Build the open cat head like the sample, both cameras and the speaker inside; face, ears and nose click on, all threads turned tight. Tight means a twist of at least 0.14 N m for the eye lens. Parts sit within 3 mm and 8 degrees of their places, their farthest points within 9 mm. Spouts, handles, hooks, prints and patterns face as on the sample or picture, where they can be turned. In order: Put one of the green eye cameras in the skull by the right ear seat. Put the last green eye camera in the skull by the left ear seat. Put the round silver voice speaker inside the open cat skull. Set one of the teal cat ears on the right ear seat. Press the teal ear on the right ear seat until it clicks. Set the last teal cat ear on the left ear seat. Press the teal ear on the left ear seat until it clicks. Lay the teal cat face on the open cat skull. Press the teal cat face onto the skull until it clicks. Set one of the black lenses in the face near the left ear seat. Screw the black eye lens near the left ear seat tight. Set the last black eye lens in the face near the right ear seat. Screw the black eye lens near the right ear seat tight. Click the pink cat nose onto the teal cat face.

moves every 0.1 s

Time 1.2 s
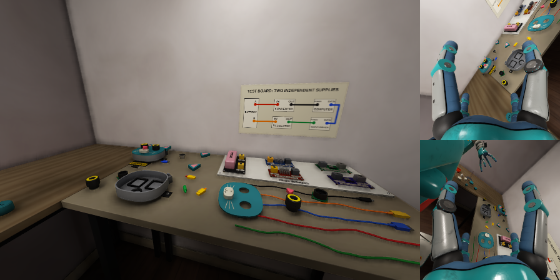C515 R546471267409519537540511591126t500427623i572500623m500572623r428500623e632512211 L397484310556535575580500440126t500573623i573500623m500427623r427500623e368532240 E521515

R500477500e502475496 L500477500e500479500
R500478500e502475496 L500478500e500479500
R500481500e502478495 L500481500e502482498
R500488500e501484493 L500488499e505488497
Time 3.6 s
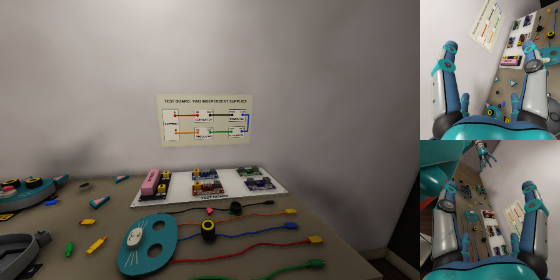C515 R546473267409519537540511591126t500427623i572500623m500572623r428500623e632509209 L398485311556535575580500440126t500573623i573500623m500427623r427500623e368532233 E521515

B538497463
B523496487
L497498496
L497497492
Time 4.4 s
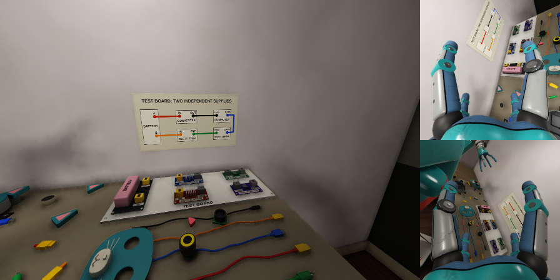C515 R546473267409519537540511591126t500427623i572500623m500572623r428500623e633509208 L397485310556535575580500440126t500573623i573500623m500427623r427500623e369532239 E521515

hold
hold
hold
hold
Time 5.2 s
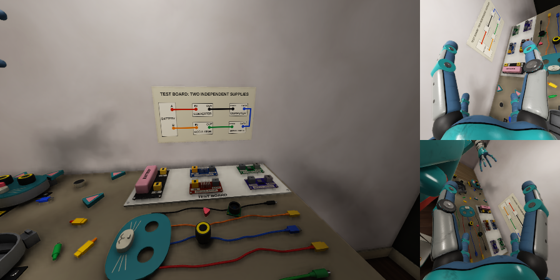C519 R551471260415519550552511584126t500427623i572500623m500572623r428500623e629508190 L410484324566535566571500429126t500573623i573500623m500427623r427500623e372531258 E530519

E611548
E611548
E592540
E559525
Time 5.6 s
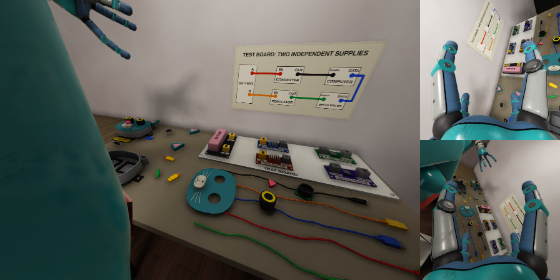C530 R560467235445519581584511554126t500427623i572500623m500572623r428500623e600504138 L461480354588535531533500406126t500573623i573500623m500427623r427500623e398527311 E555530

hold
hold
hold
hold
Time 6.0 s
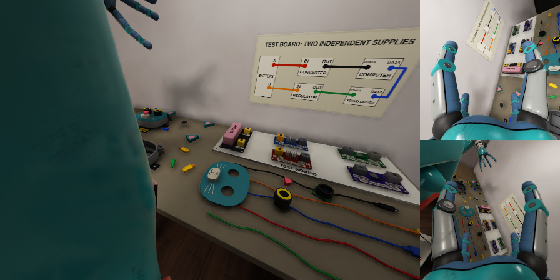C531 R560466231451519585587511548126t500427623i572500623m500572623r428500623e594503132 L469479356590535525527500404126t500573623i573500623m500427623r427500623e403526317 E559531

hold
hold
L501500499t500496500i496500500m500504500r504500500
L503501498499501499500t500488500i488500500m500512500r512500500
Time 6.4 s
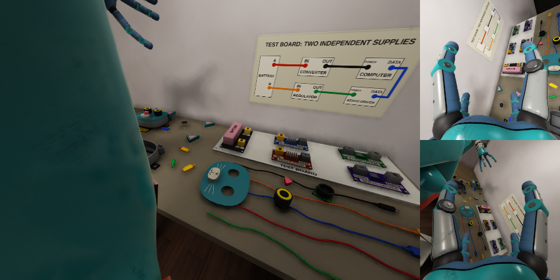C531 R560466231451519585587511548126t500427623i572500623m500572623r428500623e594503132 L470479356590535525527499404126t500570623i570500623m500430623r430500623e404526317 E559531

L508505496496503499500t500488500i488500500m500512500r512500500
L515509494494505498500t500490500i489500500m500511500r511500500
L523514491492508498500t500494500i489500500m500511500r511500500
L529519487490511498500t500495500i489500500m500511500r511500500
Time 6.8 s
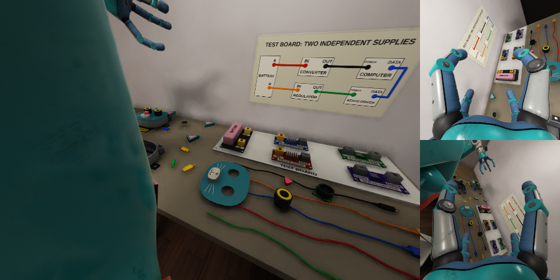C531 R560466231451519585587511548126t500427623i572500623m500572623r428500623e594503132 L476483354593535515520491402101t500558624i557500624m500443624r443500624e407529317 E559531

L534523485488513498500t500495500i489500500m500511500r511500500
L538525484487514500500t500494500i489500500m500511500r511500500
L540526484488515502500t500493500i489500500m500511500r511500500
L540526483490516503500t500492500i488500500m500512500r512500500
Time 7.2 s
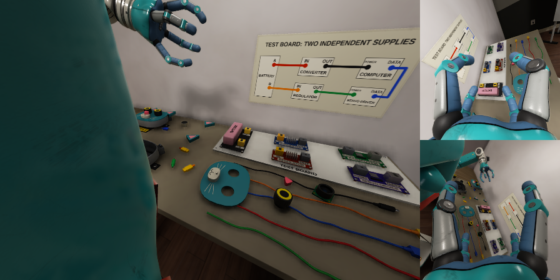C531 R560466231451519585587511548126t500427623i572500623m500572623r428500623e594503132 L492495346593535490499473404081t500551624i544500624m500456624r456500624e414534318 E559531

L539526483492517505500t500491500i488500500m500512500r512500500
L540526483494517507500t500491500i489500500m500511500r511500500
L540526484497518508500t500489500i494500500m500506500r506500500
L540525483499518509500t500488500i496500500m500504500r504500500
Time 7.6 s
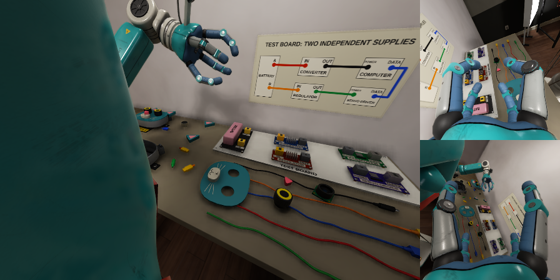C531 R560466231451519585587511548126t500427623i572500623m500572623r428500623e594503132 L511508337581543460476463410055t500537624i531500624m500469624r469500624e424535325 E559531

L540525482501518510500t500495499i491500498m500509498r508500498
L541526482503518511500t500485495i477500491m500523491r523500491
L541526482506518512500t500497500i501500500m500499500r499500500
L541525482509517513500e546490522
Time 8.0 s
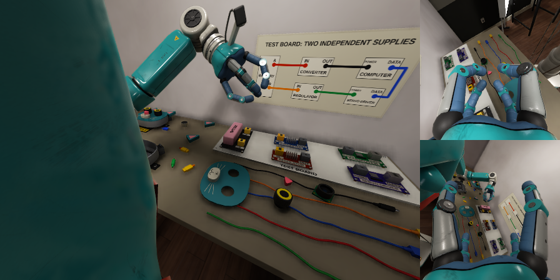C531 R560466231451519585587511548126t500427623i572500623m500572623r428500623e594503132 L529520329559558445459463417034t500527622i521500621m500479621r479500621e439531335 E559531

L541525482511517513500e551489519
L541525481513517512500e554487515
L541525480516517512500e555483512
L541524479519517512500e554475512
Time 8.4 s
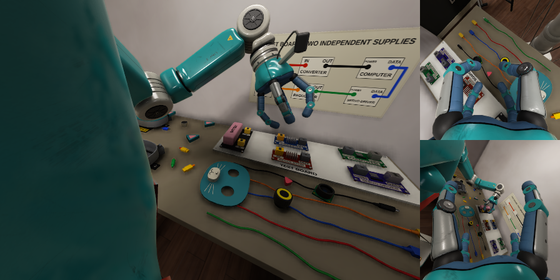C531 R560466231451519585587511548126t500427623i572500623m500572623r428500623e594503132 L546532322532579448445471422045t500530623i529500623m500471623r471500623e462525342 E559531

L540525479521516512500e556474507
L540526479523515511500e558473501
L539525479524514510500e557474494
L536525481525513508500
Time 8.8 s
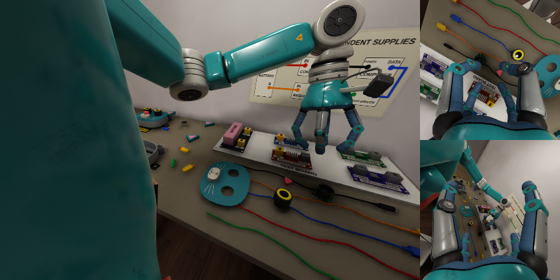C531 R560466231451519585587511548126t500427623i572500623m500572623r428500623e594503132 L563544314509596474432487428046t500530623i529500623m500471623r470500623e487513343 E559531

L531526483522511507500
L524526486519508505500
L516524490513505503500
L509522493508503501500
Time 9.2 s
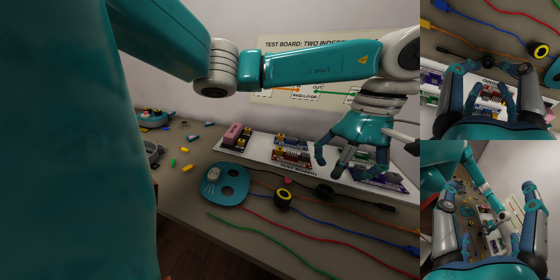C531 R560466231451519585587511548126t500427623i572500623m500572623r428500623e594503132 L572555310500600498425499434046t500530623i529500623m500471623r470500623e503510334 E559531

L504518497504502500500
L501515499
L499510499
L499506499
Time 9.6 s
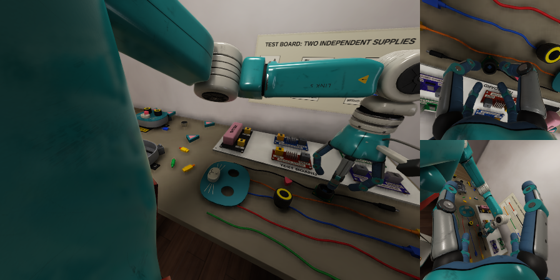C531 R560466231451519585587511548126t500427623i572500623m500572623r428500623e594503132 L573562309500600500424500435046t500530623i529500623m500471623r470500623e505511331 E559531

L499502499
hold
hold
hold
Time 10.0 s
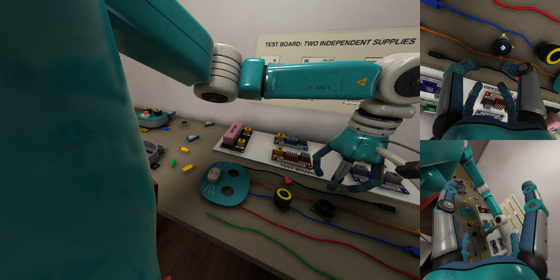C531 R560466231451519585587511548126t500427623i572500623m500572623r428500623e594503132 L573562309500600500424500435046t500530623i529500623m500471623r470500623e504512331 E559531

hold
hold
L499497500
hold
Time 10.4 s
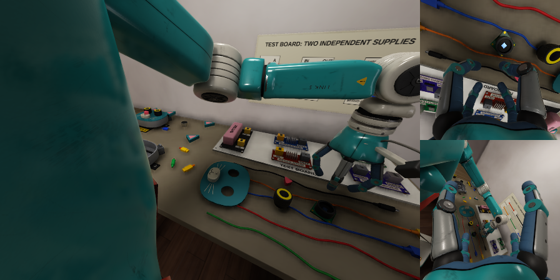C531 R560466231451519585587511548126t500427623i572500623m500572623r428500623e594503132 L573562309500600500424500435046t500530623i529500623m500471623r470500623e504512331 E559531

hold
hold
L499496499
L499493499
L499490498
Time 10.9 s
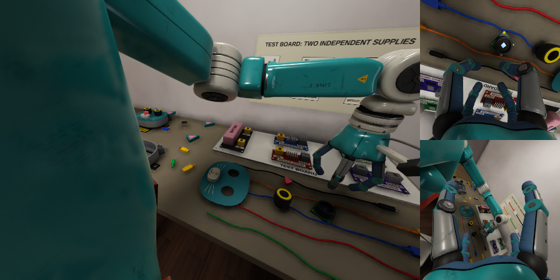C531 R560466231451519585587511548126t500427623i572500623m500572623r428500623e594503132 L573561309500600500424500435046t500530623i529500623m500471623r470500623e504511332 E559531

L497490496
L493493491500501500500e497504500
L489496485500502500500e495508499
L486498480500502499500e494509499
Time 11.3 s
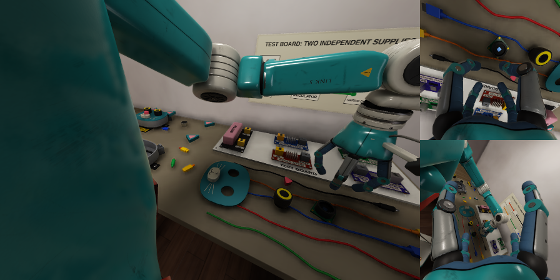C531 R560466231451519585587511548126t500427623i572500623m500572623r428500623e594503132 L570558305500600500423500436046t500530623i529500623m500471623r470500623e503512332 E559531

L484498478500502499500
L486501482500502500500
L491504487
L496508493
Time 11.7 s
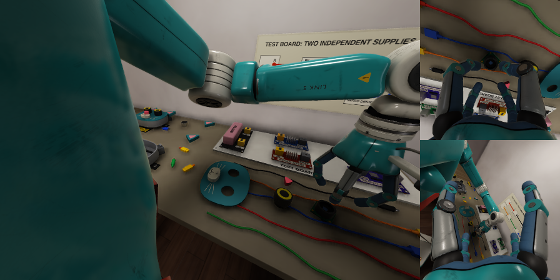C531 R560466231451519585587511548126t500427623i572500623m500572623r428500623e594503132 L565559298501600500422501438046t500530623i529500623m500471623r470500623e502515331 E559531

L498509497
L499508499
L499505499500501500500
hold
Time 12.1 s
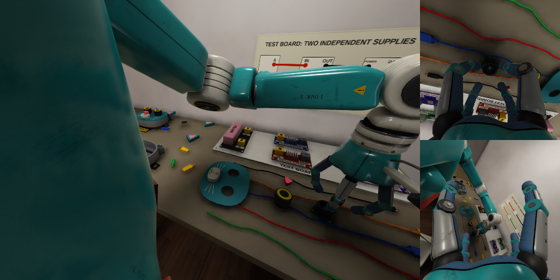C531 R560466231451519585587511548126t500427623i572500623m500572623r428500623e594503132 L565563297501600500421501438046t500530623i529500623m500471623r470500623e501516331 E559531

L500500500
hold
hold
L499500501500499500500
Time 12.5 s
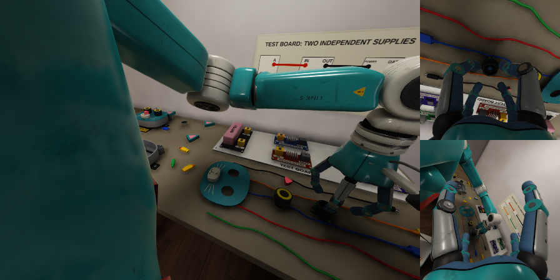C531 R560466231451519585587511548126t500427623i572500623m500572623r428500623e594503132 L565563297501600500421501439046t500530623i529500623m500471623r470500623e501516331 E559531

L499502503
L500507505500499500500
L500511504
L499514502
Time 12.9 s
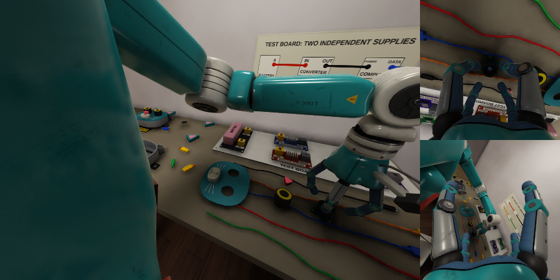C531 R560466231451519585587511548126t500427623i572500623m500572623r428500623e594503132 L565567299500600500422500438046t500530623i529500623m500471623r470500623e500517331 E559531

L499514500
L499511500500499500500
L500507500
hold
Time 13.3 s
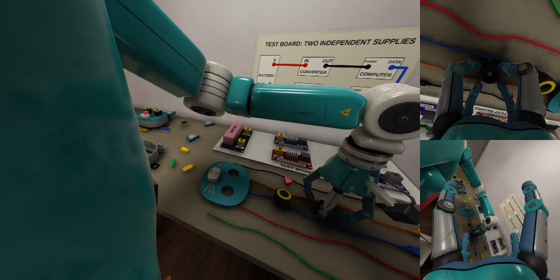C531 R560466231451519585587511548126t500427623i572500623m500572623r428500623e594503132 L565572299500600500422500437046t500530623i529500623m500471623r470500623e499519330 E559531

hold
Lt500495500i496500500m500504500r504500500
Lt500494500i495500500m500505500r505500500
Lt500494500i495500500m500505500r505500500
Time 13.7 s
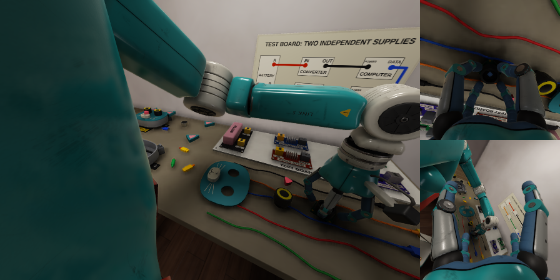C531 R560466231451519585587511548126t500427623i572500623m500572623r428500623e594503132 L565572299500600500422500437038t500525623i526500623m500474623r474500623e499519330 E559531

Lt500494500i495500500m500505500r505500500
Lt500494500i495500500m500505500r505500500
Lt500494500i495500500m500505500r505500500
Lt500500499i499500500m500501500r505500500
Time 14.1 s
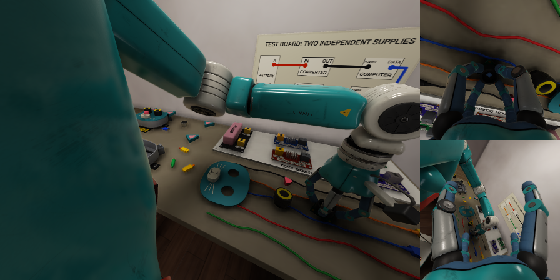C531 R560466231451519585587511548126t500427623i572500623m500572623r428500623e594503132 L565572299500600500422500437031t500521624i523500624m500477624r478500624e499519330 E559531

Lt500495497i493500497m500507497r506500497
Lt500488494i484500492m500517492r515500493
Lt500482491i476500487m500524487r522500487
L499499499t500481491i475500487m500525487r523500487
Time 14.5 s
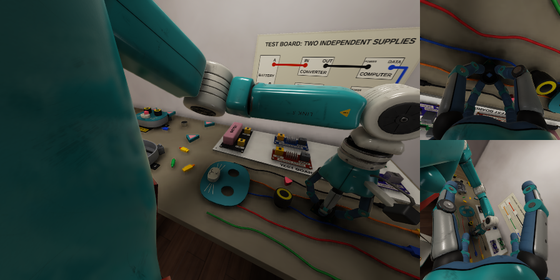C531 R560466231451519585587511548126t500427623i572500623m500572623r428500623e594503132 L565572299500600500422500437028t500520623i521500623m500478623r480500622e499519330 E559531

hold
hold
hold
L500491500e500500499
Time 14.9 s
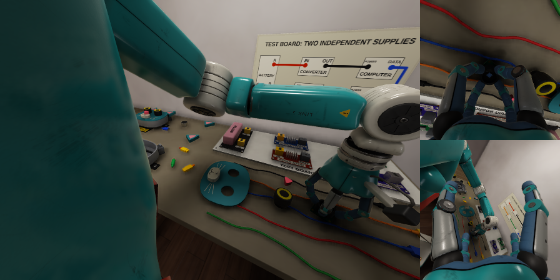C531 R560466231451519585587511548126t500427623i572500623m500572623r428500623e594503132 L565572299500600500422500437028t500520623i521500623m500478623r480500622e499519330 E559531

L499482501501500499500
L496473505501500495500
L492465512502498490500
L484463522504497485500
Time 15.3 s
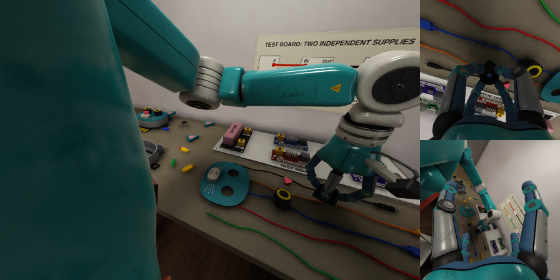C531 R560467231451519585587511548126t500427623i572500623m500572623r428500623e594503132 L563560303511599503424510436028t500520623i521500623m500478623r480500622e496517335 E559531

L476467531505495482500e455496531
L469478536506494482500e445500528
L465488538507493484500e440499524
L461495536506493490500e442495520
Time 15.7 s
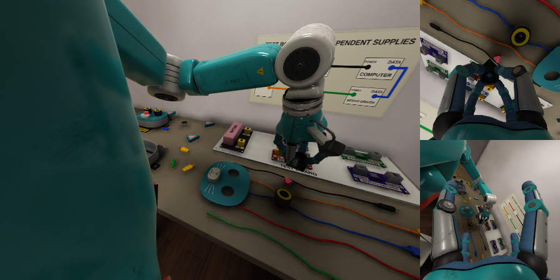C531 R560466231451519585587511548126t500427623i572500623m500572623r428500623e594503132 L550552319534593514435534432028t500520623i521500623m500478623r480500622e474515347 E559531

L458497533504493495500e446490516
L455499530503493499500e449486512
L452499529502493503500e450482510
L449500526500494507500
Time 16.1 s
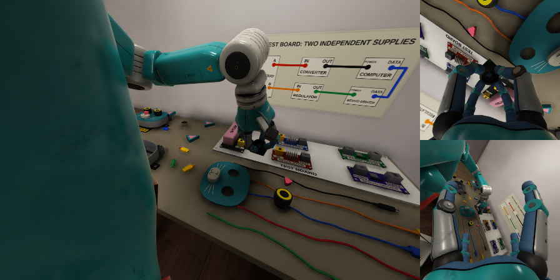C531 R560466231451519585587511548126t500427623i572500623m500572623r428500623e594503132 L530552332532593520442536427028t500520623i521500623m500478623r480500622e451509353 E559531

L445500523497494511500
L442500521493493514500
L439500519491493514500
L436500516490493513500
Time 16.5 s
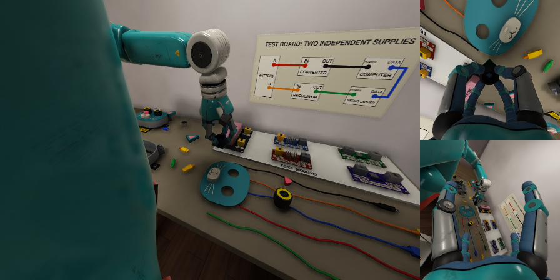C531 R560466231451519585587511548126t500427623i572500623m500572623r428500623e594503132 L504553341512598512445517418028t500520623i521500623m500478623r480500622e432494355 E559531

L433500513489494512500
L437500510491494508500
L444500507495495504500
L447500505497496502500
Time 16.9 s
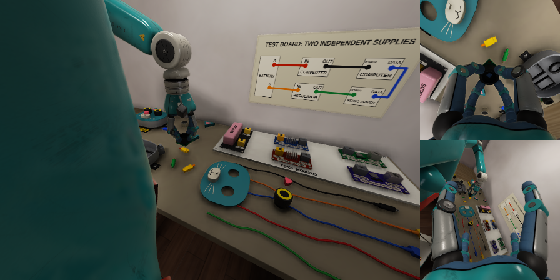C531 R560466231451519585587511548126t500427623i572500623m500572623r428500623e594503132 L478553344501600502450502413028t500520623i521500623m500478623r480500622e417465350 E559531

L444500503498496501500e522411481
L441500502499495501500e528429481
L444502502500495500500
L451509500500496500500
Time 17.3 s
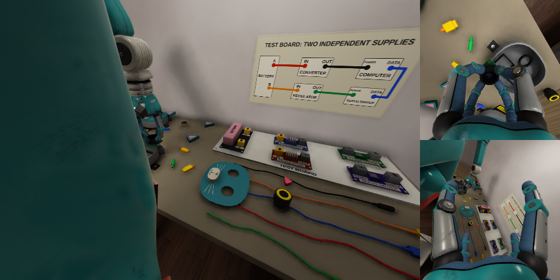C531 R560467231451519585587511548126t500427623i572500623m500572623r428500623e594503132 L454555345500600500456500410028t500520623i521500623m500478623r480500622e426436343 E559531

L465514500
L483516500500499500500
L495515499
L499511500
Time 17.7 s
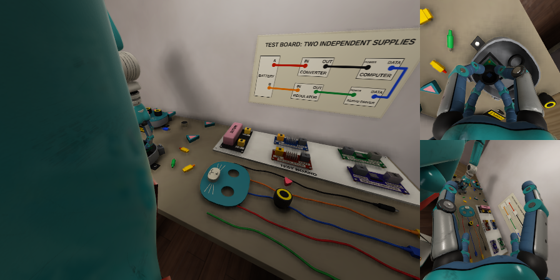C531 R560467231451519585587511548126t500427623i572500623m500572623r428500623e594503132 L447562345500600500457500410028t500520623i521500623m500478623r480500622e423440344 E559531

L500506500
hold
hold
hold
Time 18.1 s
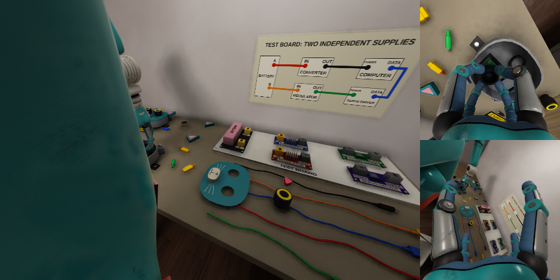C531 R560467231451519585587511548126t500427623i572500623m500572623r428500623e594503132 L447563345500600500457500410028t500520623i521500623m500478623r480500622e422442345 E559531

hold
L499501500
L499504501501499500500m501525487
L499506501
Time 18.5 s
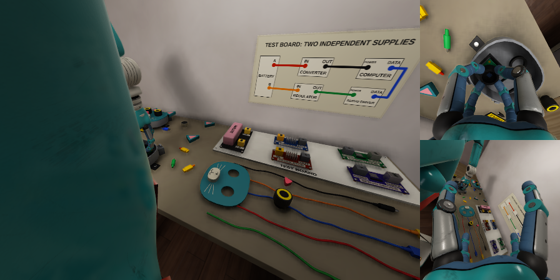C531 R560467231451519585587511548126t500427623i572500623m500572623r428500623e594503132 L447565345500600501458501409028t500520623i521500623m500478623r480500622e421443345 E559531

L499507501
L499507500
L499506500
L500504500m501525487
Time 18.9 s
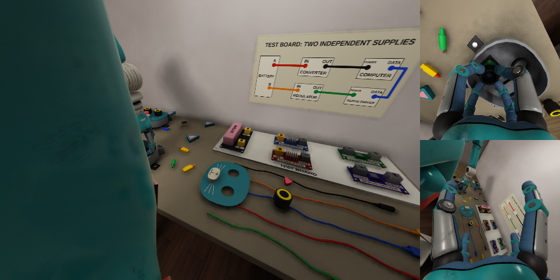C531 R560467231451519585587511548126t500427623i572500623m500572623r428500623e594503132 L447568345500600501458501409028t500520623i521500623m500478623r480500622e419448346 E559531

L500502500m501525487
Lm501525487
Lm501525487
Lm501525487
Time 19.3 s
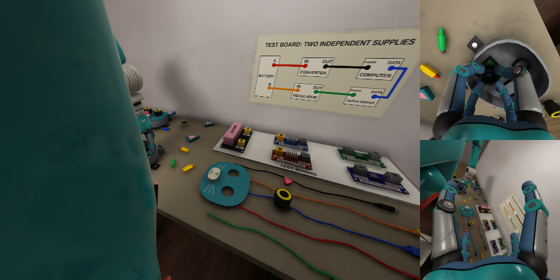C531 R560467231451519585587511548126t500427623i572500623m500572623r428500623e594503132 L447568346500600501458501409028t500520623i521500623m500478623r480500622e419449346 E559531

Lm501525487
L500500500t500486494i482500492m501519491r517500492
Lt500495498i493500498m500507498r506500498
Lt500501500i501500500m500499500r499500500
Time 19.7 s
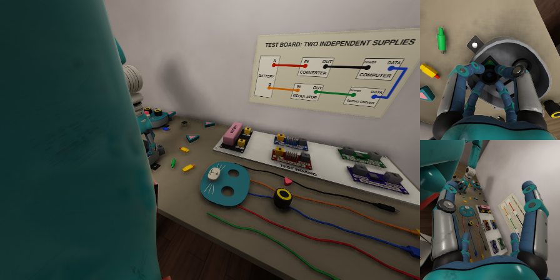C531 R560467231451519585587511548126t500427623i572500623m500572623r428500623e594503132 L447569346501600501458501409030t500520623i522500623m500477623r479500623e419449346 E559531

Lt500502500i502500500m500498500r498500500
Lt500503500i503500500m500497500r498500500
Li504500500r498500500
hold
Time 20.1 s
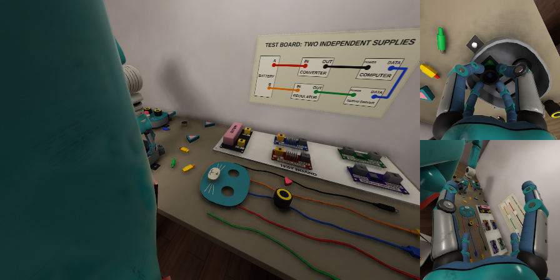C531 R560467231451519585587511548126t500427623i572500623m500572623r428500623e594503132 L447569346501600501458501409036t500524624i522500622m500475623r476500623e419449346 E559531

Li505500500m500500499r499500499
Lr500500499
Li506500501
L500498499i506500501
L500493499i507500501
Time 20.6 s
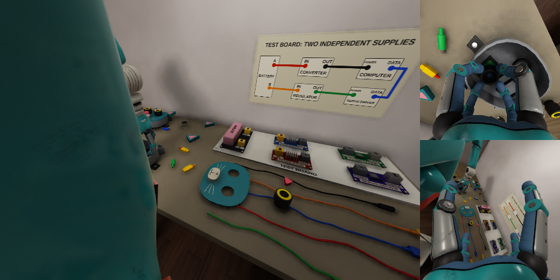C531 R560467231451519585587511548126t500427623i572500623m500572623r428500623e594503132 L447568346501600501458501409035t500524624i524500622m500475622r476500622e419448346 E559531

L500487500i506500501
L498479502500498500500t500502500i501500501m500500501
L496475503500497500500i498500501r499500501
L496482502i497500500e507481492
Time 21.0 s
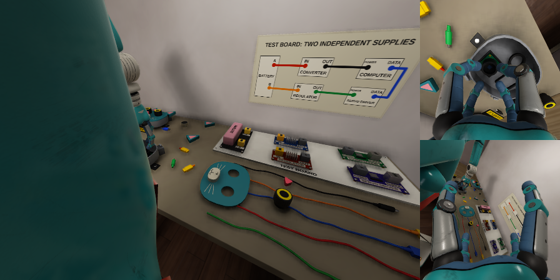C531 R560467231451519585587511548126t500427623i572500623m500572623r428500623e594503132 L447562346501600501460501409037t500525624i529500623m500475623r476500622e424439344 E559531

Le494496495
Le489504497
Le489505498
Lm500499500e490505498
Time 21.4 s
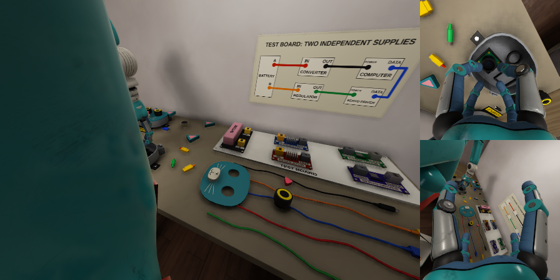C531 R560466231451519585587511548126t500427623i572500623m500572623r428500623e594503132 L446559346501600501461501408037t500526624i526500623m500475623r475500623e420438342 E559531

L500499500
Le492505498
Le490506497
hold
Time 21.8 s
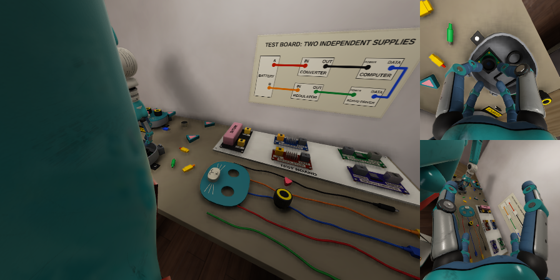C531 R560467231451519585587511548126t500427623i572500623m500572623r428500623e594503132 L446559347501600501461501408038t500526624i526500623m500474623r475500623e417440341 E559531

Le493505498
L494496505500495501500t500504500i503500500m500496500r496500500
L482490516501484500500
L468488526506473501500i503500500m500497500e496484486
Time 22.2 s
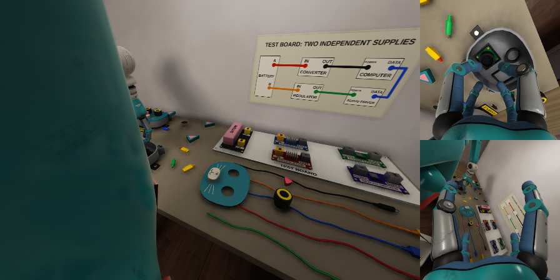C531 R560467231451519585587511548126t500427623i572500623m500572623r428500623e594503132 L442558349500600501471501404044t500529624i528500623m500471623r472500623e415438339 E559531

L460491533513466501500r498500500e491489486
L455495536515462501500e491496490
L453498536511459500500
L459500530505464498500
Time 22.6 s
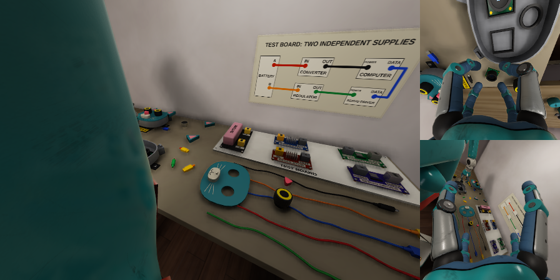C531 R560466231451519585587511548126t500427623i572500623m500572623r428500623e594503132 L424555364494598517525518405046t500530624i530500623m500470623r470500623e412435334 E559531

L472502520499476497500e500505504
L485503512495487496500e497508503
L490504508493491496500e493511502
L490504507493491496500e492512502
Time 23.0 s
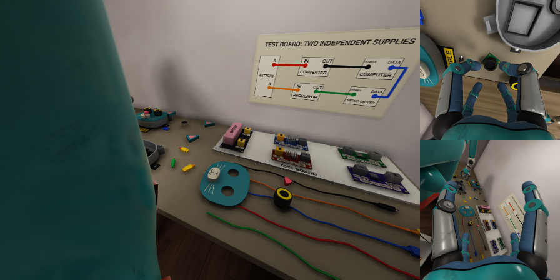C531 R560466231451519585587511548126t500427623i572500623m500572623r428500623e594503132 L414557371495599511550512414046t500530624i530500623m500470623r470500623e410439336 E559531

L493505506493493496500
L496509504494495497500
L498512502495497498500
L499510501
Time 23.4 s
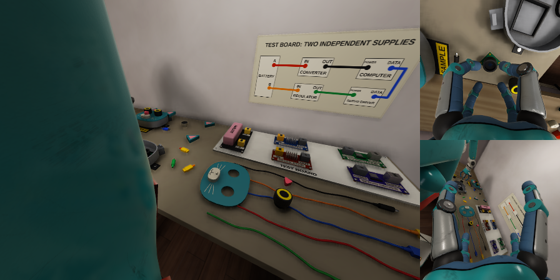C531 R560467231451519585587511548126t500427623i572500623m500572623r428500623e594503132 L412561373499600501558502418046t500530624i530500623m500470623r470500623e409444338 E559531

L499506500
L499502499
hold
hold
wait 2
